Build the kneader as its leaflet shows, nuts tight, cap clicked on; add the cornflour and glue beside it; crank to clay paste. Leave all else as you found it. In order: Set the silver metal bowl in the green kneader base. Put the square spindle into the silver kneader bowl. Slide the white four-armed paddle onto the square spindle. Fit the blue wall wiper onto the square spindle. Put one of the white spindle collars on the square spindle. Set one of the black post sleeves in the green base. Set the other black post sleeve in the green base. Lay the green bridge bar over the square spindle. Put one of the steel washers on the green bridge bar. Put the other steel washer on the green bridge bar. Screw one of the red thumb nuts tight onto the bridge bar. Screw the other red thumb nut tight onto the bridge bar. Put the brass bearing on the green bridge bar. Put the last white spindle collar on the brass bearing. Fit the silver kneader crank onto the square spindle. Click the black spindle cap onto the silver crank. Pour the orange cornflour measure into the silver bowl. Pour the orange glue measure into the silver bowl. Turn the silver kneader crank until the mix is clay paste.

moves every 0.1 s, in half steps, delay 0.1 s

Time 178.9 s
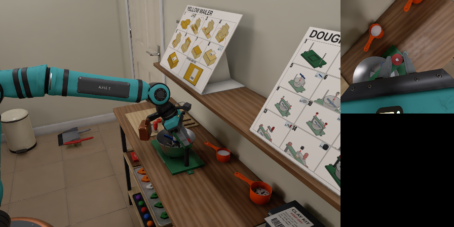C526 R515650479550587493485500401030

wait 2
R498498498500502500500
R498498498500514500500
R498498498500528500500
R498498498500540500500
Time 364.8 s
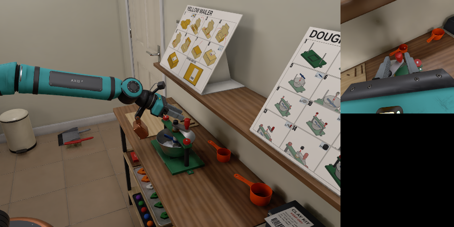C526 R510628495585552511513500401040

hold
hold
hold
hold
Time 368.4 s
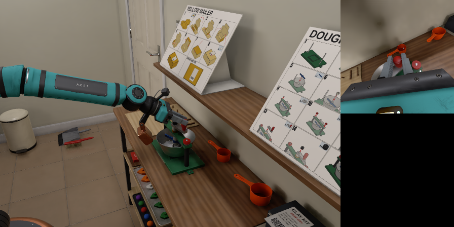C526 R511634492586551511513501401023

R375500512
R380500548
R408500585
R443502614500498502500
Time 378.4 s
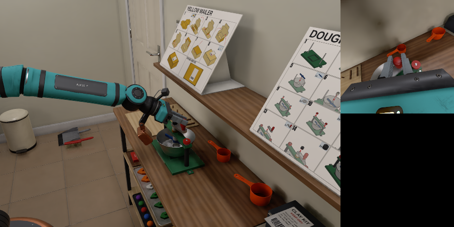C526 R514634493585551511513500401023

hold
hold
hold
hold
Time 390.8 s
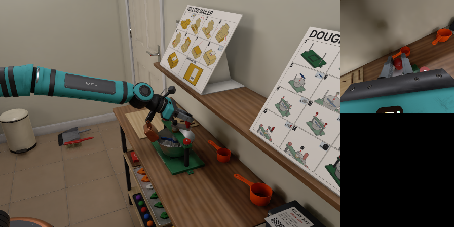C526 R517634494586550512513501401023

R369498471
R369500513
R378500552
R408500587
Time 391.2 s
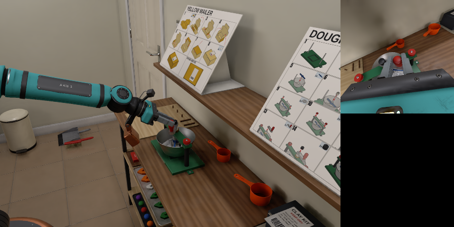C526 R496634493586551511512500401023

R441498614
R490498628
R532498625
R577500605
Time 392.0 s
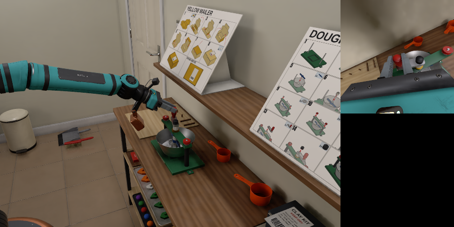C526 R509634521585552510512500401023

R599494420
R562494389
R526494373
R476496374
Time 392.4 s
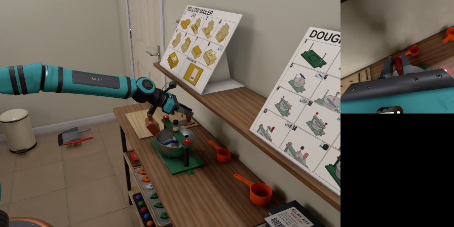C526 R522634507585551511513501401023

R433496386
R395498418
R375498450
R367500493
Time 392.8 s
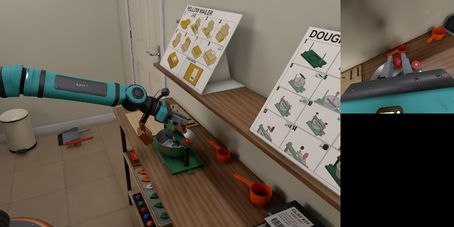C526 R509634491586550511513501401023

R370500529
R392500571
R422500602
R466500624
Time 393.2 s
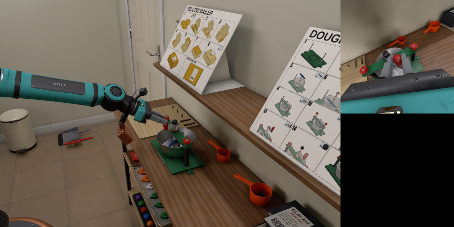C526 R491634498586551510512500401023

R509500630
R558500617
R594500593
R620498557
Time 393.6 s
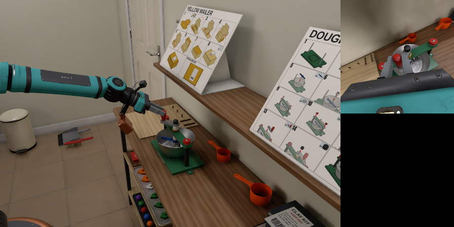C526 R495634518585552510512500401023

R631498519
R628496475
R615496441
R585494403
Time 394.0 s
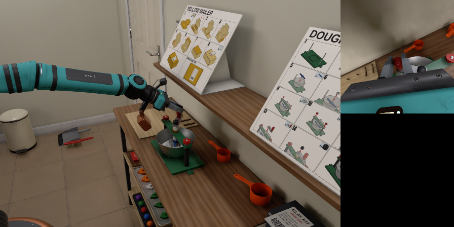C526 R516634518585552511512500401023

R548494379
R499496369
R454496376
R412498400
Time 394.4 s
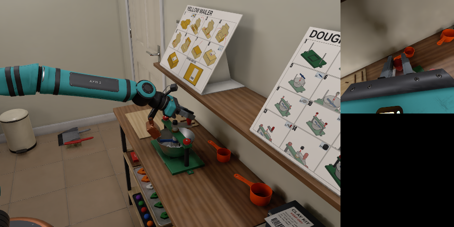C526 R520634499585551512513501401023

R385498431
R369498471
R366500507
R380500550
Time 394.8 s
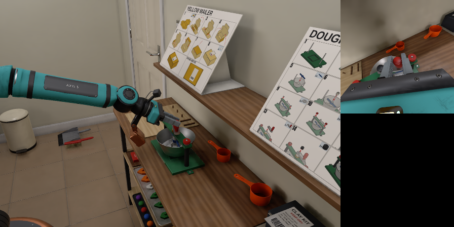C526 R501634491586550511513501401023

R404500584
R443498612
R482496628
R530498624
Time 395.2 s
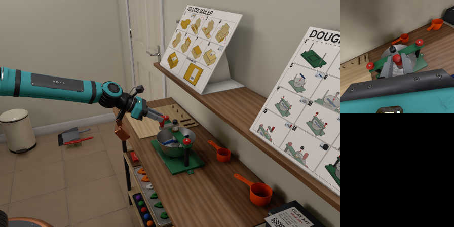C526 R489634506585551510511500401023

R571498608
R608498576
R629498542
R632498497
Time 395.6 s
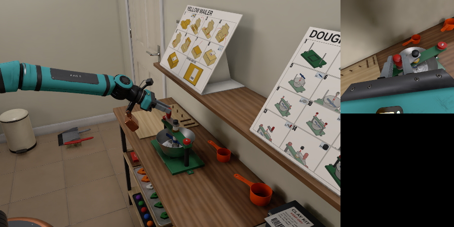C526 R503634521585552510512500401023

R625496460
R601496420
R570494391
R524496373
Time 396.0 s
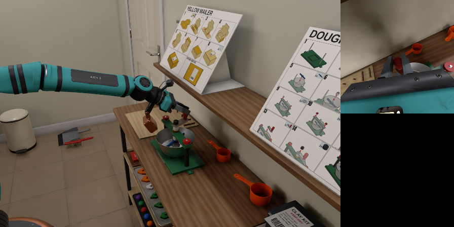C526 R521634512585551511513501401023

R479496371
R433496390
R401498417
R391498452
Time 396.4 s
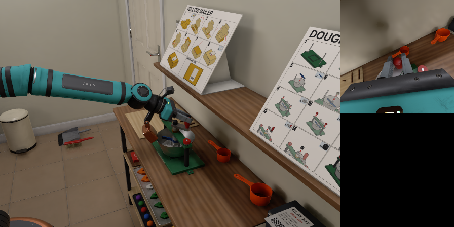C526 R515634493586550512513501401023

R400500480
R422500500
R442500508
R464500506
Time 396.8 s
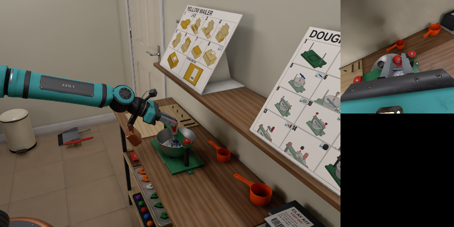C526 R501634491586551511512500401023

hold
R492498503
hold
hold
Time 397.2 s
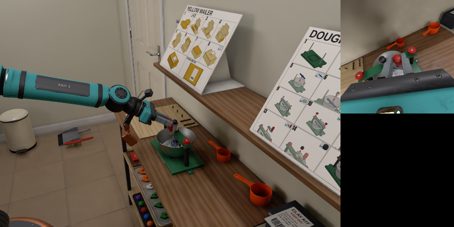C526 R499634491585551511512500401023

hold
hold
R488498505
R477498510
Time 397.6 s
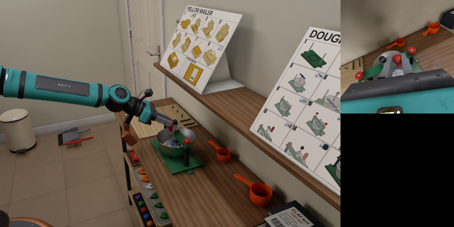C526 R499634491585551511512500401023

R460498526
R448498543
R447498576
R458498605
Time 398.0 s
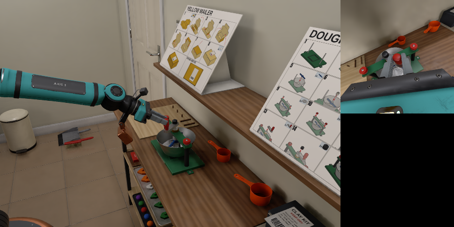C526 R492634497585551510512500401023

R492500623
R532502625
R577502605
R606498576
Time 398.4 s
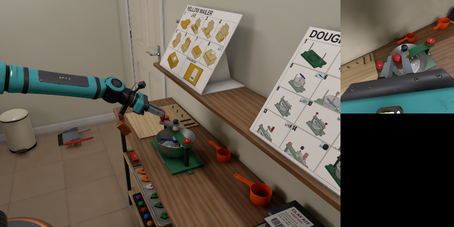C526 R493634516585552510512500401023

R626496534
R633496499
R620496456
R601494422
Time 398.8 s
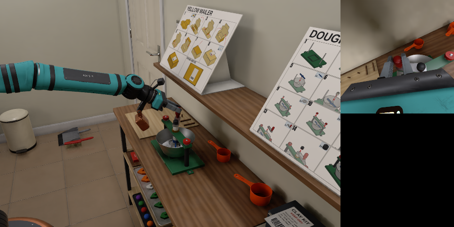C526 R514634520585552511513500401023

R564494389
R526494373
R476494374
R435496388
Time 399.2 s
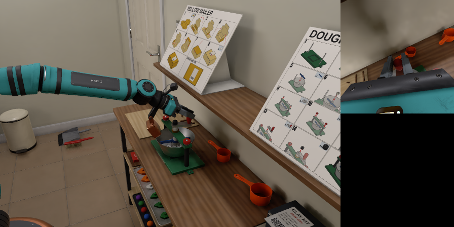C526 R522634501585551512513501401023

R397498418
R375500450
R364500491
R368500527
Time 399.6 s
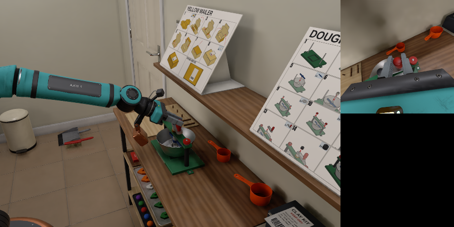C526 R504634490586550511513501401023

R390498567
R419498598
R464498622
R505498628
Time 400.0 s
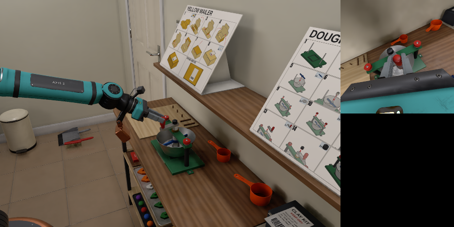C526 R489634503585551510512500401023

R552498616
R590500594
R618498559
R631498521
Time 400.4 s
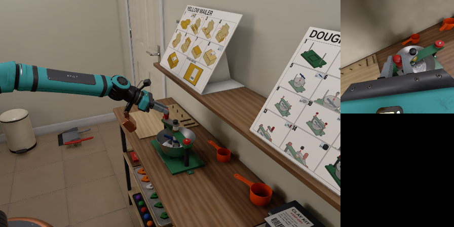C526 R500634520585552510512500401023

R629496479
R617496442
R587496405
R550496379
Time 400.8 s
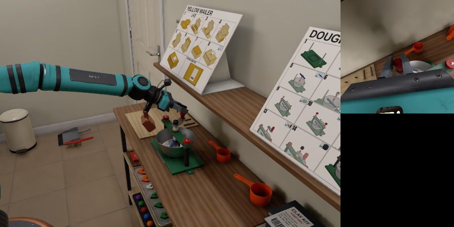C526 R520634515585551511513501401023

R501496367
R457496372
R416498398
R387498429
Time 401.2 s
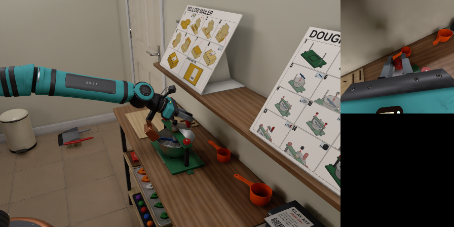C526 R517634495585551512513501401023

R370500468
R366500505
R378500546
R401498580
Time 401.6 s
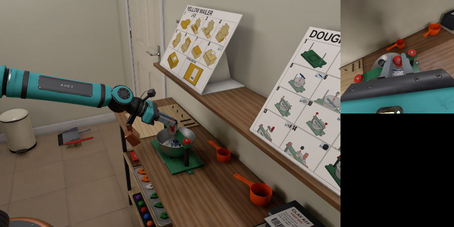C526 R497634492586551511512500401023

R438498611
R478498627
R528498624
R571500612
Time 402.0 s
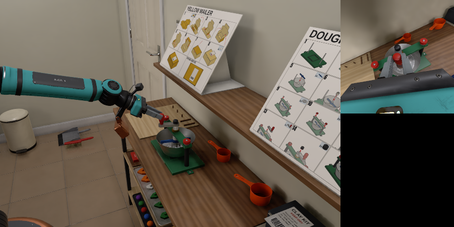C526 R490634510585551510511500401023

R604498580
R625498546
R631496503
R627496465
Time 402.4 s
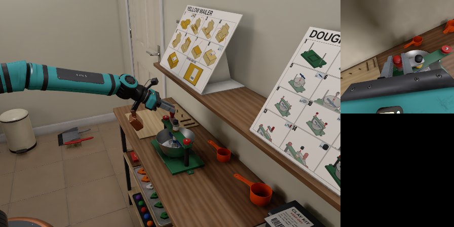C526 R508634521585552510512500401023

R603496426
R572494394
R528496375
R485496369
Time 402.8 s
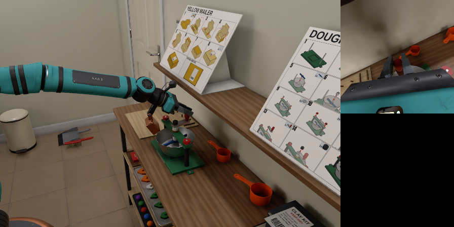C526 R522634508585551511513501401023

R439498385
R403498409
R376498446
R366498481
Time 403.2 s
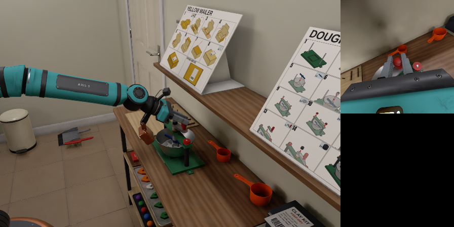C526 R511634491586550511513501401023

R370500525
R385500561
R417500595
R451498619
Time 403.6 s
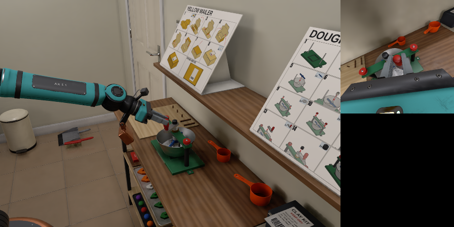C526 R491634497585551510512500401023

R501498629
R544498622
R586500598
R615500567
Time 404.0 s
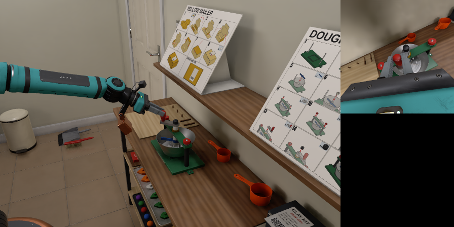C526 R494634517585552510512500401023

R631498527
R634496489
R617496446
R594496412
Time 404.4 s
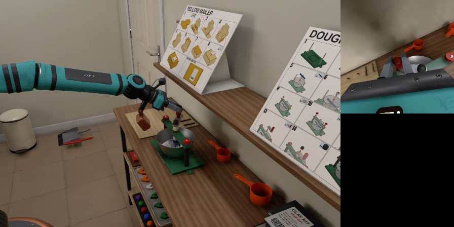C526 R515634519585552511513500401023

R553494382
R513496370
R464496375
R423498393
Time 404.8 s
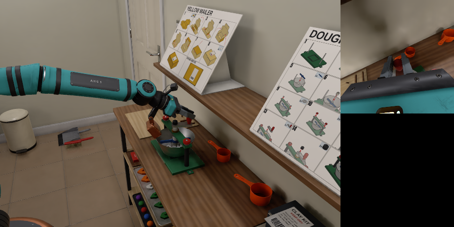C526 R521634500585551512513501401023

R389498429
R374500462
R381500496
R399500518
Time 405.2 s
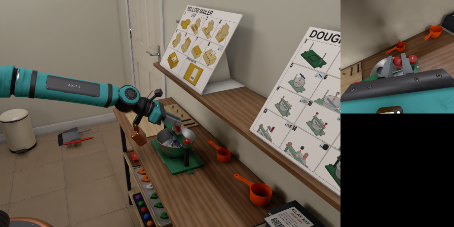C526 R503634491586550511513500401023

R428500527
R451498529
R472498521
hold
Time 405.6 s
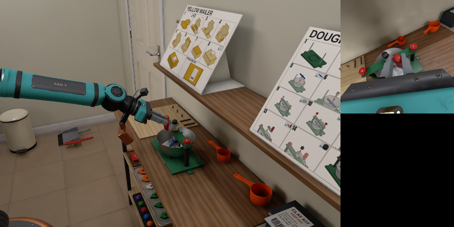C526 R494634494585551510512500401023

hold
hold
hold
hold
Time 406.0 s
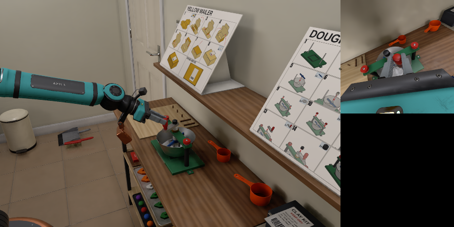C526 R493634495585551510512500401023

hold
R493498511
R486498521
R478498542
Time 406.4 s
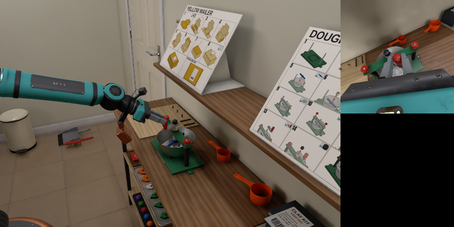C526 R492634496585551510512500401023

R476498563
R489498592
R511498611
R549500614
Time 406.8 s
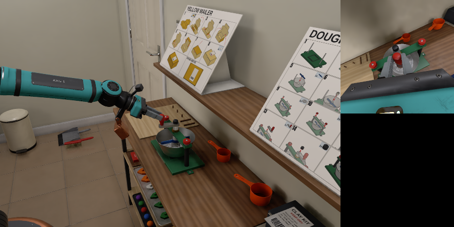C526 R489633508585551510512500401023

R582500594
R613498563
R627496528
R629496485
